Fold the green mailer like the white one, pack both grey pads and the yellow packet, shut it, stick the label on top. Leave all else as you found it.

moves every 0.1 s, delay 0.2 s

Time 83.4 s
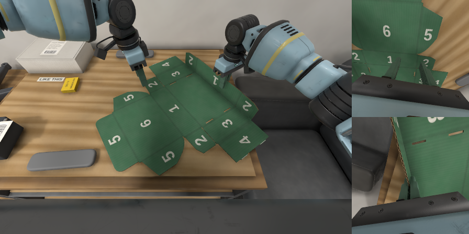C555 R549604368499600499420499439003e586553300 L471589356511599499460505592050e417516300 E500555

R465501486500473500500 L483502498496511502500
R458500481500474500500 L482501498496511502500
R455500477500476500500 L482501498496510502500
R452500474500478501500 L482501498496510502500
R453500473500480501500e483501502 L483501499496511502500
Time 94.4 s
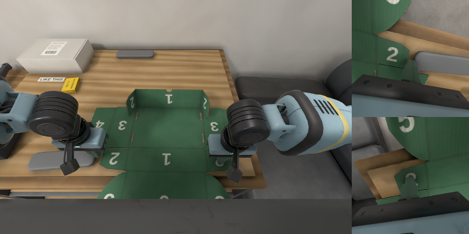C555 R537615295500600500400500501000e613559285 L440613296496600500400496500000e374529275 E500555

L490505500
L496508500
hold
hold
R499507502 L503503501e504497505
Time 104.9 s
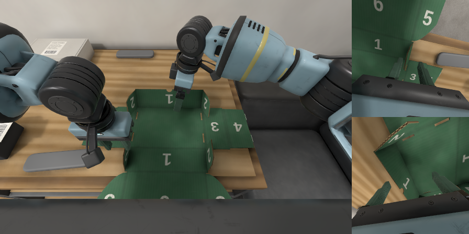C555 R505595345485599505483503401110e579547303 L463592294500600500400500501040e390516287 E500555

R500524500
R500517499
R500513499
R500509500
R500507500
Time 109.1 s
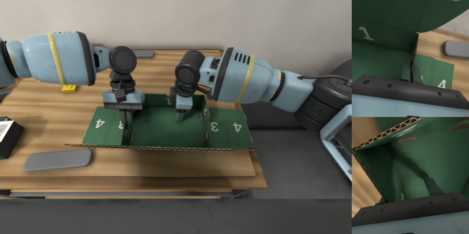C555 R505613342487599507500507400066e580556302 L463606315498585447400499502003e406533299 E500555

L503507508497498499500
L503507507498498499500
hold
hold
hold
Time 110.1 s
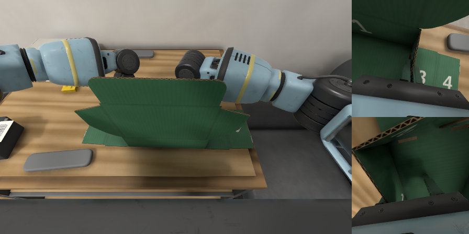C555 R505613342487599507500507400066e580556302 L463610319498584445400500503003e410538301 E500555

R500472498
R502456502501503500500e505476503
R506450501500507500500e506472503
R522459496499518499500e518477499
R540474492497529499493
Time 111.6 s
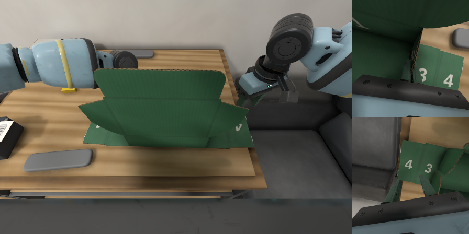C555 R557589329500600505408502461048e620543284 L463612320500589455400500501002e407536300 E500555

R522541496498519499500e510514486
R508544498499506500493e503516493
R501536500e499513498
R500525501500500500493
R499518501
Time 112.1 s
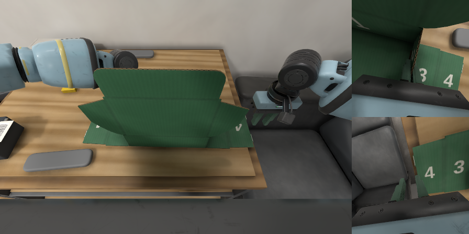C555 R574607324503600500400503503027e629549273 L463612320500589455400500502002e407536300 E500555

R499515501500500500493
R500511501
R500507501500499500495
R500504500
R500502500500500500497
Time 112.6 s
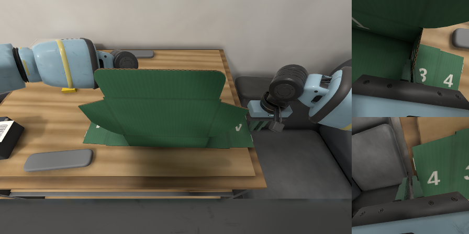C555 R573616324503600500400503503007e628553273 L463612320500589455400500502002e407536300 E500555

hold
R501500501
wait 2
R495500501 L502508501
R491500501 L502510501
R490501501 L501510501
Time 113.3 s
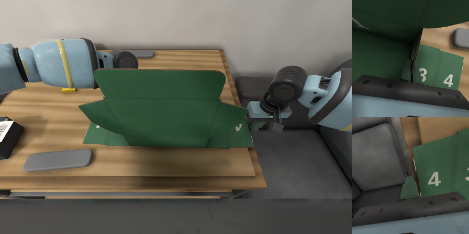C555 R574616324503600500400503503000e628553273 L463612320500589455400500502002e408536300 E500555

R492501502
R495501502
hold
hold
R495497501
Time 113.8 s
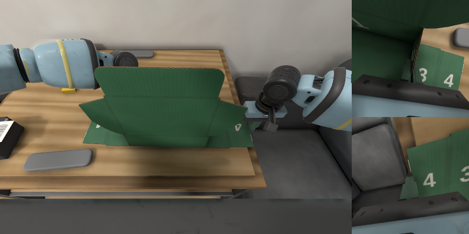C554 R570616325504600500400504503000e626554275 L463613321499589455400500501002e407537300 E500555

R494492501
R492488502
R491486502
R490484502
R489483502
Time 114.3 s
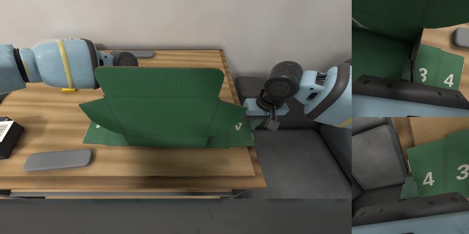C554 R570613324505600500400505503000e626553276 L463613321499589455400500502002e407537300 E500555

R487483502
R484484502e495491508
R482485502e492492510
R480487502
R479490502
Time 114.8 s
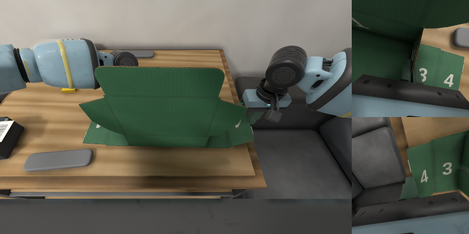C554 R565603325504600500400504503000e624549279 L463613321499589455400500502002e407537300 E500555

R482494502500499502500
R502500501500499508500
R523505501500500516500
R533514501500501519500
R530523501500500519500
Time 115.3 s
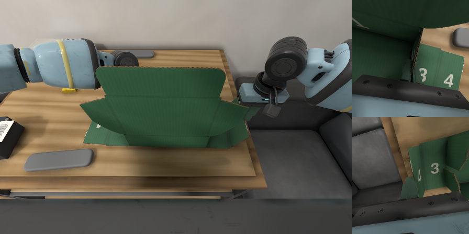C555 R562599325496600500400496502000e623548280 L463613321500589455400500501002e408537300 E500555

R517529501501500519500
R504529501501500518500
R490522501500500513500
R479511501500500508500
R473505502500500504500e494505509
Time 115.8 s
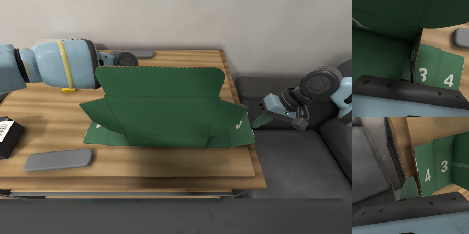C554 R571612324462593501407462502000e636553262 L463613321500589455400500501002e408537300 E500555

R471502501e491502515
R468502501499500495500
R464508500498499489500
R472509502499500488500
R486501502500500492500 L501509500
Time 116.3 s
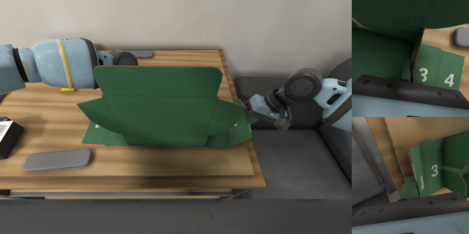C554 R559611325460592501409460502000e631555268 L462612321499590456400500502003e407537300 E500555

R495496500498500496500
R496490499494500498500
R495484499490500499500
R493480499487500500500
R491477499485499499500
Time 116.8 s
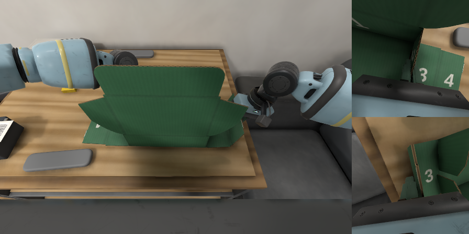C554 R551610324472596495404472504000e625555276 L463612321499590456400500502002e407536300 E500555

R488475499484499497500
R484476499484499496500
R482478499485499496500
R479482499487498495500
R477486499488498494509
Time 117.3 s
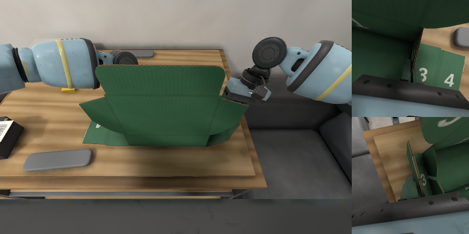C554 R545598323477592469403479509000e615552286 L463612321500590456400500501002e407536300 E500555

R476490500491498494500e469492519
R477495500493498494529e471493516
R480499501495498494500
R481502501496498494534
R479503501496498495500e473492512
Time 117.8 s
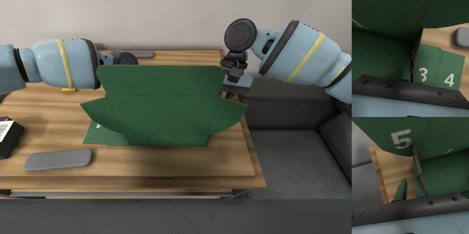C554 R535591323488590458401489507019e600548297 L463613321500590456400500501002e407537300 E500555

R474503501496499496539e473489511
R475504500e478495508
R486503500
R495502501
R498502501499500500500
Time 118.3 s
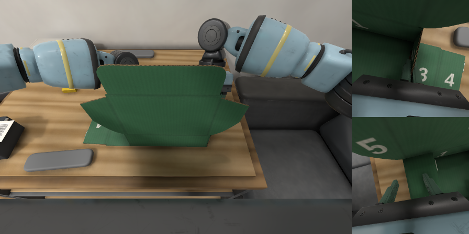C555 R526592323499590456400500502065e588543302 L464613321500590456400500502002e408536300 E500555

hold
hold
hold
R497513503502500500503
R495525505504500500492
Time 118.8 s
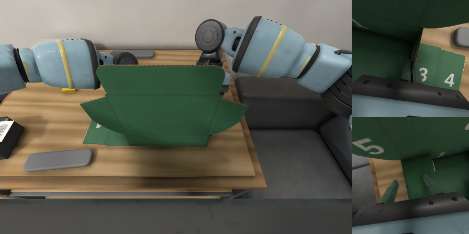C554 R524592323498589455400500503066e586544302 L463613321500590456400500501002e407537300 E500555

R496529506506500500500
R500526508508500500488
R503525508508500500500
R504525507508500499494
R504523507508500499500
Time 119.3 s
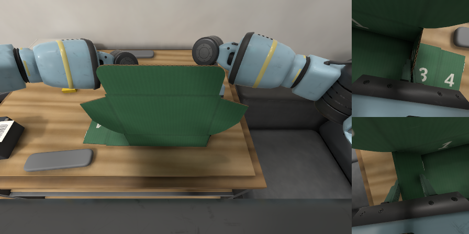C554 R522603325498593464400499502048e586548302 L463613321500590456400500501002e408537300 E500555

R503520506507500500491
R504514504e504501499
R503510502501500500481
R507503502
R507500501499501500490
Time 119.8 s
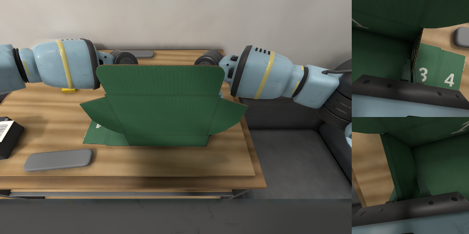C554 R524613327499597474400500502031e589551301 L463613321500590456400500501002e407536300 E500555

R504500500499501500491
R503500501499500500492
R501500501499500500484
hold
hold
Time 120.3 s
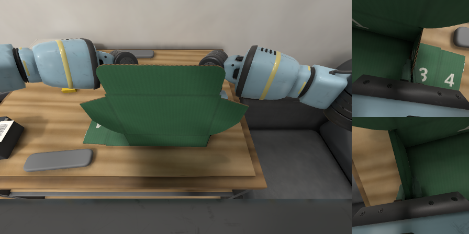C554 R527613327499597475400499502010e592550300 L463613321500590456400500501002e407536300 E500555

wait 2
R499500501499500500507 L501506499499500500528
L501504499
L501503499
R500500500498500501500 L500499500498500500500
R500499498491501501500 L500491503e503494501
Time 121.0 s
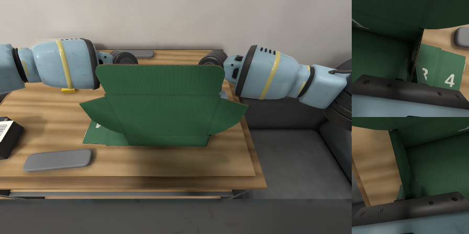C555 R527612327499597475400500502010e591550300 L463613321500590457400500501023e407536300 E500555

R500498495485501500500 L500483507e504489501
R501499492482500500500 L500476511
R501501491481500501500 L500471511500500500500
R500507491486500501500 L496462507502500500500
R501512491 L489456503504500500497
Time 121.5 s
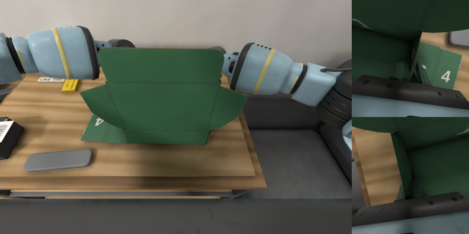C555 R527610326499591459400500503010e588551301 L463605324500589455400500501030e409533300 E500555

L471467502508500501500e472475484
R501512493491499500500 L454483503511501501497e460482477
L445495504512501501497e455491471
L443500504513501501500e455497468
L444503504513501501497e459498466
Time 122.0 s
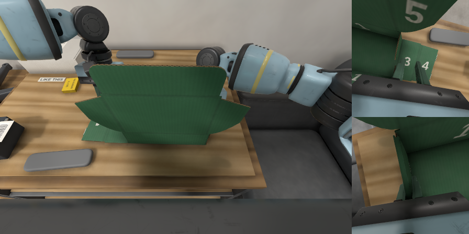C554 R527610326498590457400500503010e586552301 L448588326499595469400499502024e397522294 E500555

L446507505513501501500
L453521505513501501497
L464535505512500501500
L480544504508500501497
R502511495 L493544503505500501500
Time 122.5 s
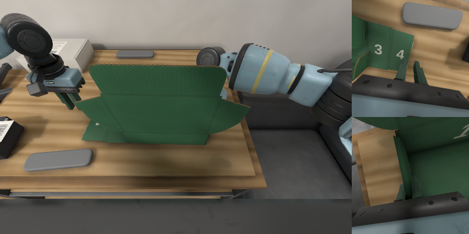C554 R527610326498590456400499503010e587552301 L421594328497600494400498503018e375523275 E500555

L499535503502500501497e501510503
L500526502e504506506
L501517502500500500497
L500513501
L500508502501500500497
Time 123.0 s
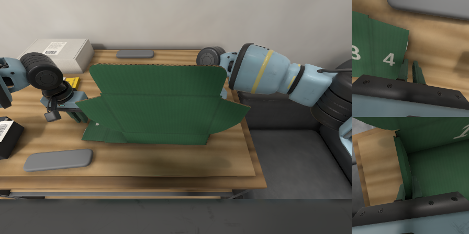C554 R527610325498590456400499503010e586552301 L417613328496600500400496503009e373530274 E500555

L500507501
L501504501500500500497
hold
hold
L500501501
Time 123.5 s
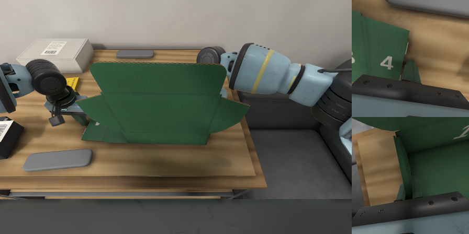C554 R527610325498590456400499503010e587552301 L417616328496600501400496502000e373532274 E500555

hold
hold
hold
L500501502
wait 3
R501511495492500500490 L504502505
L508504508
L509504507
L509504505
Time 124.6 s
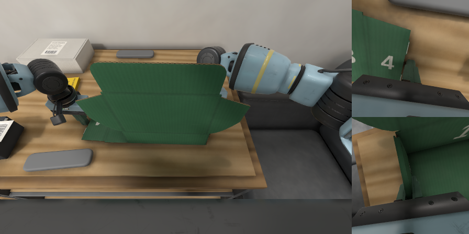C554 R527610326498590456400499503010e587552301 L418616329496600500400496502000e373532275 E500555

hold
hold
hold
L506501502
L508497502
L509492502
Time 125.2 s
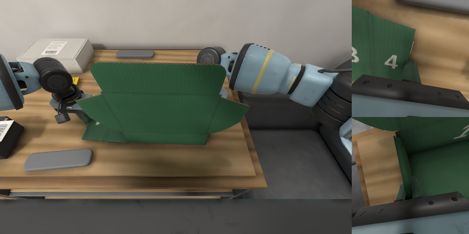C554 R527610326498590456400499504010e587552301 L420616330496600500400496503000e375533277 E500555

L510486502
L512483502
L514483502e502489501
L515483501
L518484501
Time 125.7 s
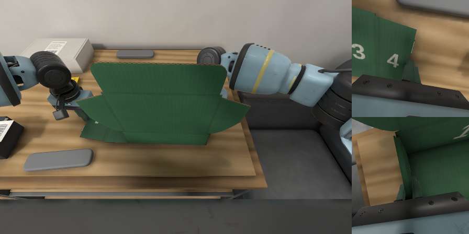C554 R527610326498590457400499503010e587552301 L421611330495600500400495502000e376531277 E500555

L520486501
L522488501
L523491500
L519496500499500497500
L498501501499500491500
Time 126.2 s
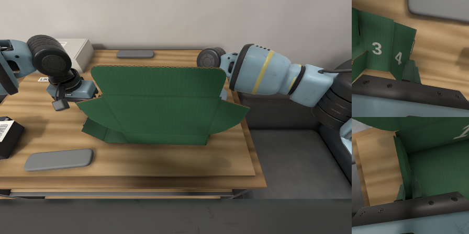C554 R527610326498591458400499503010e587552301 L428602331495600501400495503000e378526279 E500555

L476505502499500485500
L466515502500500481500
L470524502500500481500
L483530502500500482500e487518482
L496531502500500482500e494516491
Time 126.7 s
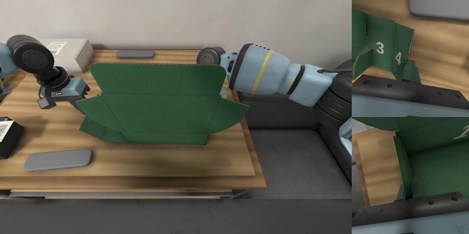C554 R527610326498590456400499503010e587552301 L424603330515599500401515503000e371531271 E500555

L510522501499500486500
R502511495 L520511500499500492500
L527504501500500496500
L529502501500500500500
L529502501500500506500
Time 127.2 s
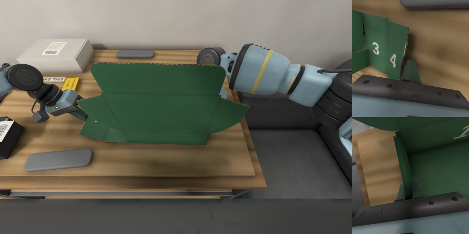C554 R527610326498590456400499504010e587552301 L422615331540591499409540502000e368539267 E500555

L526502500500500511500
L519502501501500511500
L512501501500500508500
L506497501497500504500e509493511
L504491500494500502500
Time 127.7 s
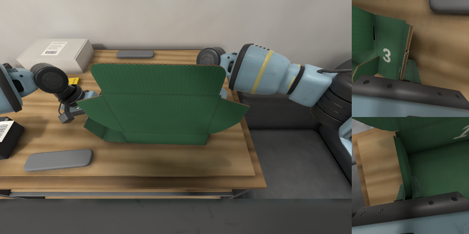C554 R527610326498590456400499503010e587552301 L437616330531595500405531503000e373537275 E500555

L505484499490500501500
L507480498487500501500
L511477498485500502500
L514476497484500503500
L518477497483501504500
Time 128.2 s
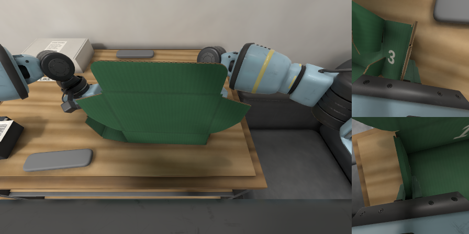C554 R527609325498590456400499503010e587552301 L439609329526596487404527499000e378533280 E500555

L520479497484502504500e529491523
L523483498486502505500e531491522
L525487498488502506510e532493521
L526492499490502506509
L524497500492502507530
